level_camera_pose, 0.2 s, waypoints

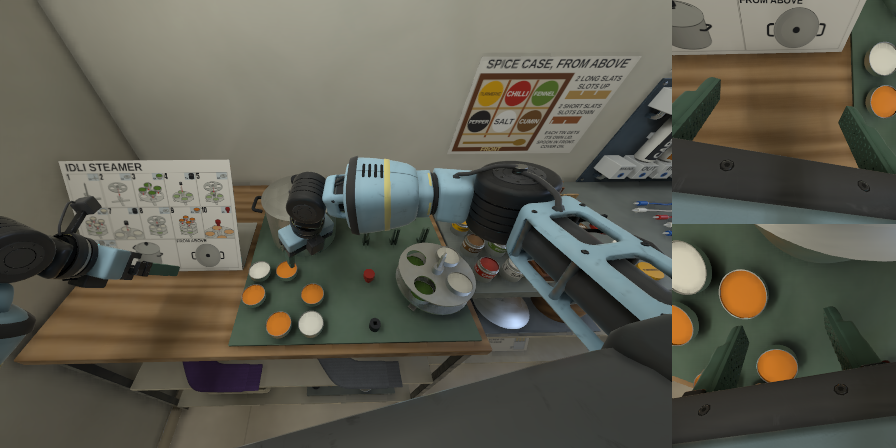R -76 474 368, -13 98 15, 80 1 60, 70. L -390 410 291, 12 86 49, 97 0 -23, 110. Base. Head -12 45. Camera 573, 0 71 71, 100 0 0
R481618342487598515580501560070 L402602323512586549597500477110 B500500500 E500500

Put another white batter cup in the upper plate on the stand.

R468621342484597516575502566070 L402603323512586549597500477110
